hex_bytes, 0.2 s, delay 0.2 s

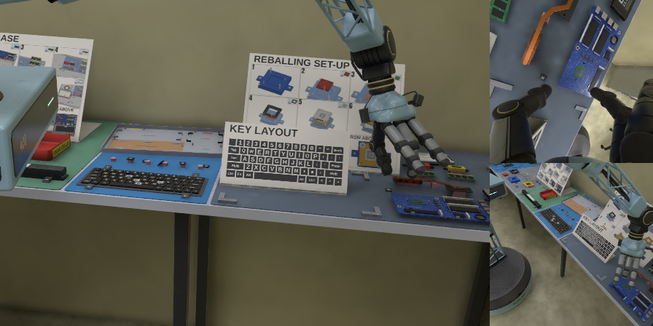R 376 421 1141, 29 93 -23, 29 -31 -91, 72, tips 0 -49 176, 30 124 157, 0 46 178, -30 125 157. Camera 501, 2 35 94, 100 -6 0

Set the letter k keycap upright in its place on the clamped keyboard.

7FE805802800800800867800800800800800800800800800800800800
